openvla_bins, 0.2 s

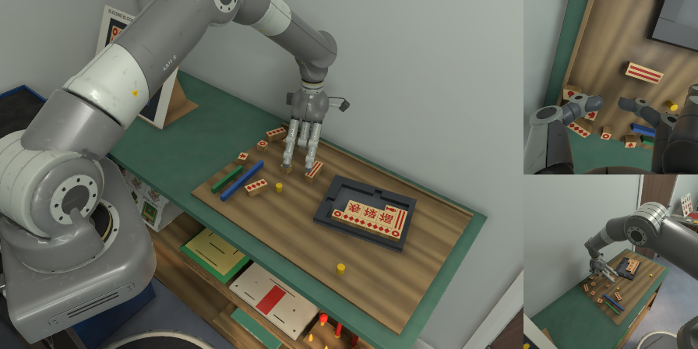R 129 -90 1174, -1 76 65, -28 62 -73, 22, tips 0 -24 158, 30 125 157, 0 22 160, -30 121 160. Camera 805, 0 -73 -68

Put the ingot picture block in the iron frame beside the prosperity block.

106 113 148 128 155 154 37 128 128 128 128 128 128 128 128 128 128 129 127
